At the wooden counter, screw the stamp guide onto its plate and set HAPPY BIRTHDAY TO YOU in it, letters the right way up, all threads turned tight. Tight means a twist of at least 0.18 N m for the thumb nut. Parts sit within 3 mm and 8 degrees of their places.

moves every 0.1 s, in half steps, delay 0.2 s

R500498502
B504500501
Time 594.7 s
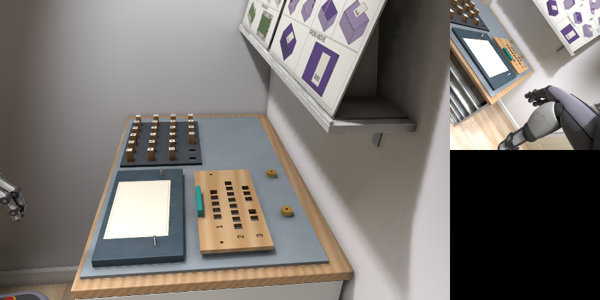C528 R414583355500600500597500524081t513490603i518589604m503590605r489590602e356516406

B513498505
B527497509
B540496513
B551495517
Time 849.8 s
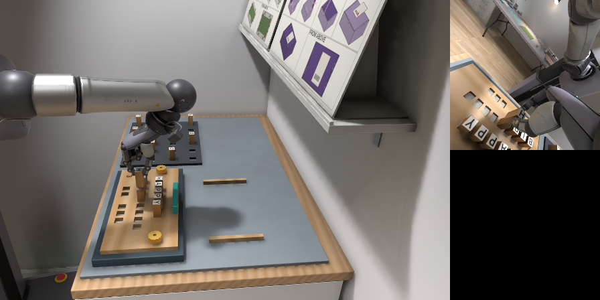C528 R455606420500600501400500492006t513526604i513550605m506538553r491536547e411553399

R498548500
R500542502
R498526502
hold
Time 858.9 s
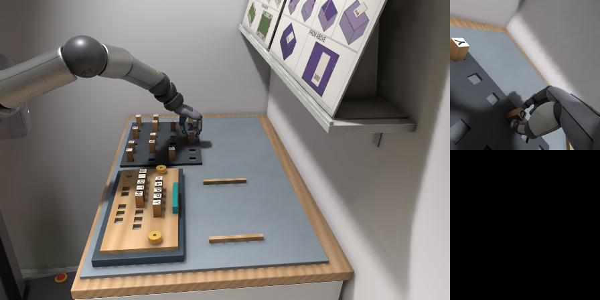C528 R477625512500600500599500513009t513523604i513553606m506536562r492534555e424548447

Ri501493500
Rt500503499i501495498
R498496500t501509497i502490496m500500498r500500498
R496482499t501514495i502486494m500500497
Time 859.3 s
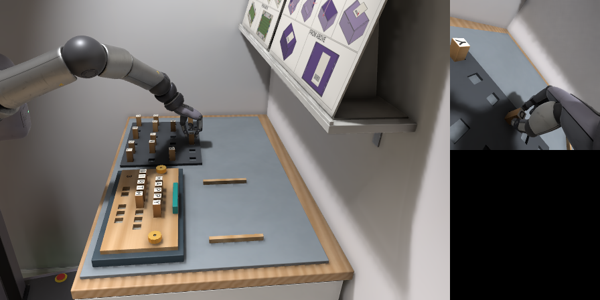C528 R477625512500600500599500513007t513524605i513550606m506537562r492534555e424548447

R496462497500496500500t501515496r500500498
R494436487500486500500t501515496i502486495m500500497r500500498
R491416474500474500500r500500498e484468436
R487412453500458500500m500500497r500500498e482474405
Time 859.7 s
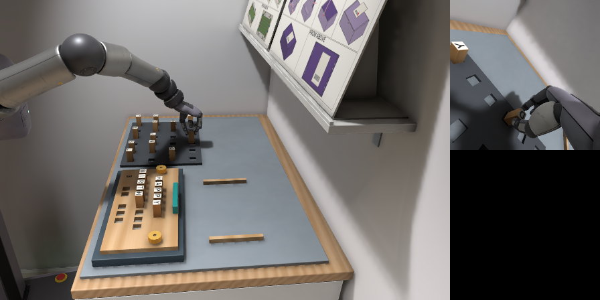C528 R476620512500600500599500516005t512525604i513549605m506537559r492534553e423545445

R484422438500444500500e480488384
R484448426500434500500m500500497r500500498e481508376
R482472423500430500500e481528378
R483490421500428500500
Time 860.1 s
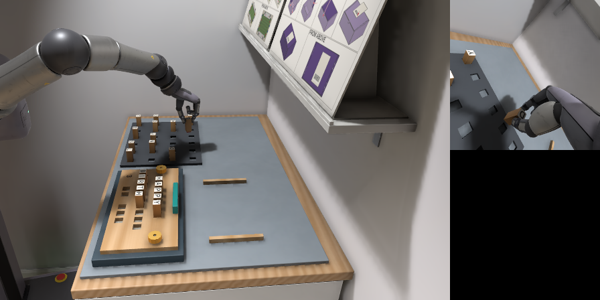C528 R474606500500600500588500548005t512526604i513550606m506537555r492534550e420542427

R481498421500426500500m500500498r500501498
R481500421500426498500
R481500421500426498500
R483498421500426498500
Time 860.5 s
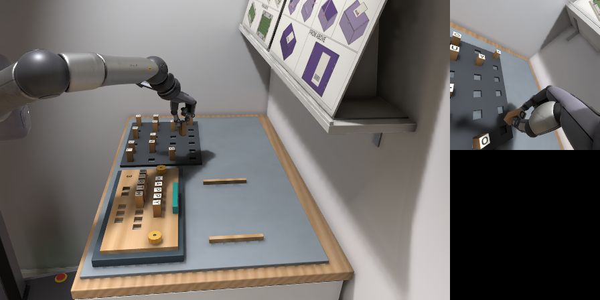C528 R471606488499600500564500577005t512526604i513550606m506537554r492535548e416551408

R483498421498424500500t502514495m500501499r500501499
R483498421498424500500
R481498421500424500500
R481498421500426500500
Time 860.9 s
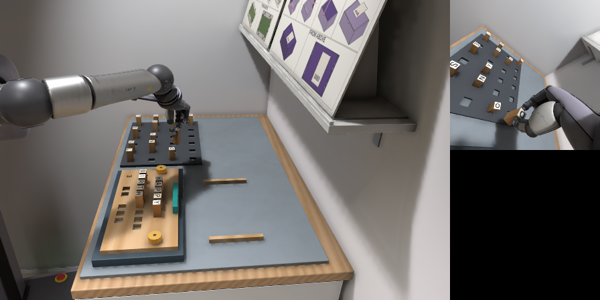C528 R469606474500600500525500597006t513526604i513550606m506538553r491536547e413559399

R481498421500426500500
R483498421500426500500e503520496
R483500421500426500500
R483500421500426500500
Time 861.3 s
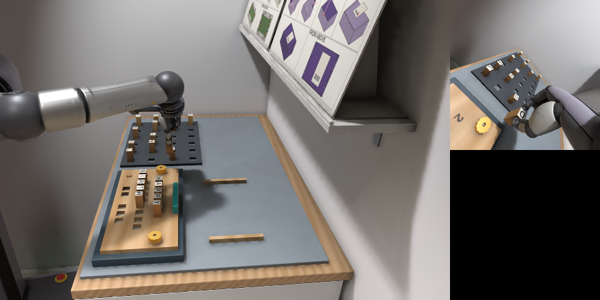C528 R465605460500600500482500598006t513526604i513550606m506538552r491536547e412563396

R481500421498426500500
R481498421498426500500
R481498421498426500500
R483498421500426500500
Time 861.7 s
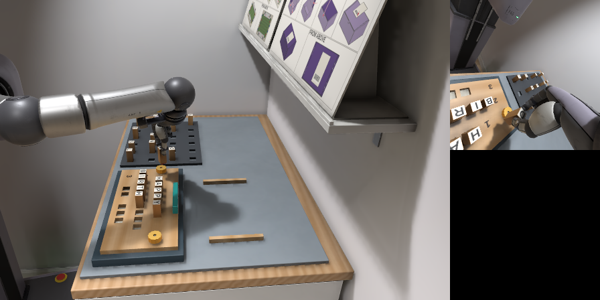C528 R462606445500600500437500578006t513526604i513550606m506538552r491536547e413565397

R483498421498426500500
R482498423498428500500
R482498425498428500500e495474503
R482500425498428500500e491448506
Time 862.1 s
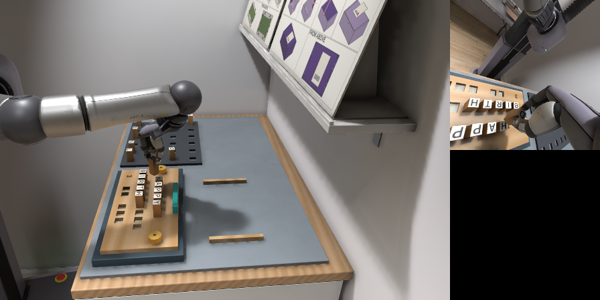C528 R460606433500600501413500549006t513526604i513550606m506538552r491536547e413564397

R482498423498428500500e484432509
R483496428500434500500e482438507
R484496436500442500500e481452502
R489502453500456500500e486470499
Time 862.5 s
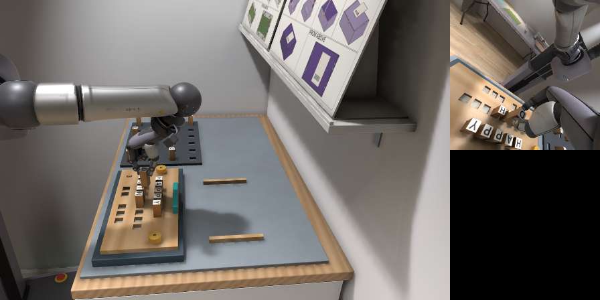C528 R457606420500600500400500509006t513526604i513550606m506538552r491536547e411555399

R492510470498472500500e492486498
R494528487498486500500e498500498
R497544495498494500500
R498546500
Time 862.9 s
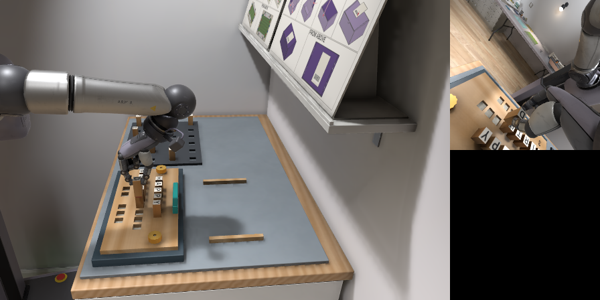C528 R455607413500600500401500489006t513526604i513550606m506538552r491536547e410552398

R498538502
R500522502
R498510502
hold
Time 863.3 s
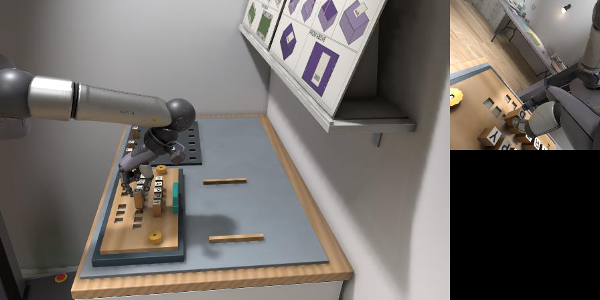C528 R455614413500600500401500488006t513526604i513550606m506538552r491536547e410553398

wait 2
R498500502
R498504502500498500500
R495510503500496502500
R495512503
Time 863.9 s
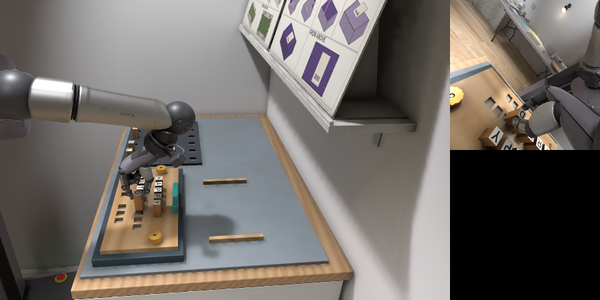C528 R455615413500600500401500488006t513526604i513550606m506538552r491536547e411554398

R498512502
R498512502500498500500
R498512502
R498512502
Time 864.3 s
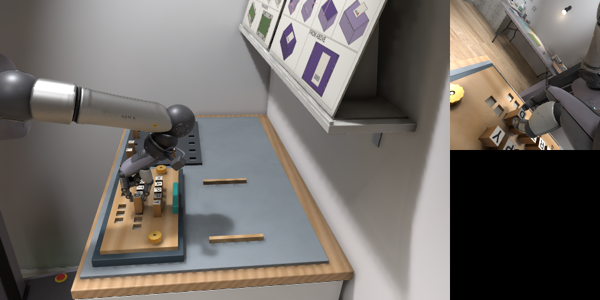C528 R455617413499600500401499486006t513526604i513550606m506538552r491536547e411554399

R498512502
R498508502
R498504502
hold
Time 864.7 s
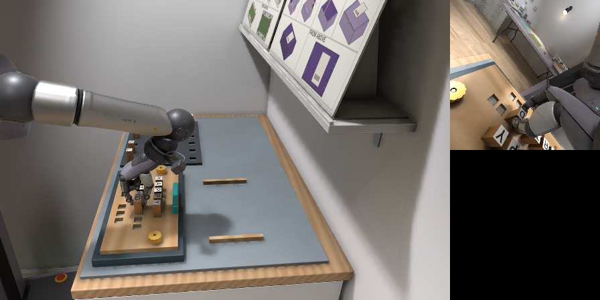C528 R455620413499600500401499486006t513526604i513550606m506538552r491536547e411555399

hold
Rt501508498i501491497
Rt500501500i500499500
Rt500499500i500501500
Rt500498500i500503500
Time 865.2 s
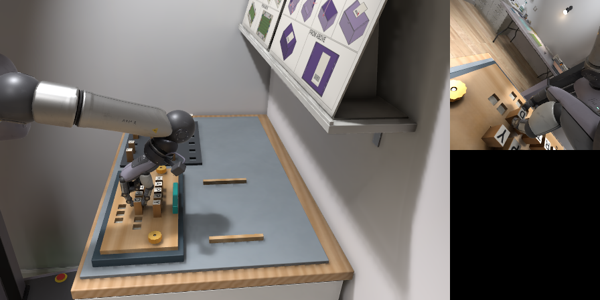C528 R455620413499600500401499486007t513525604i513550606m506538552r491536547e411555399

Rt500497500i499504500
Rt500494500i499508500m500500501r500499501
Rt500495500m500500502r500499504
Rt500498500m500499506r500499504
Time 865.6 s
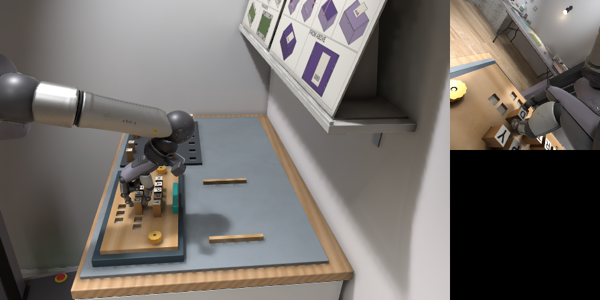C528 R455620413499600500401499486013t513521604i512555606m506538553r492536547e411555399

Rr500499505
Rm499500505r500499504
Rr500499504
hold
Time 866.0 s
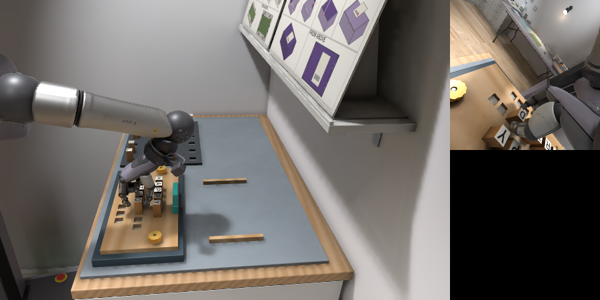C528 R455620413499600500401499486017t513519604i512560606m506537558r492534553e411555399

R500492502m500500502
R500478502
R500466502
R498462502m500500501
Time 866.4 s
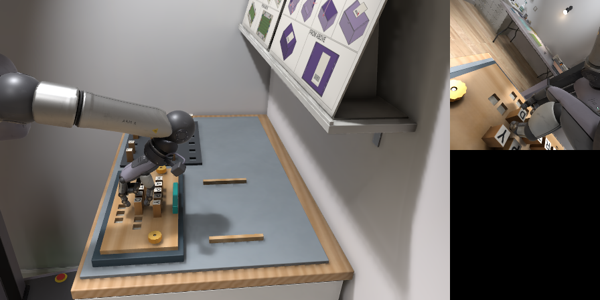C528 R455620413499600500401499486017t513519604i512560606m505537560r492533555e411555399

R498470510500504500500m500500501
R497482526500510500500m500500501
R499492549500518500500m500500501
R501498578500528500500
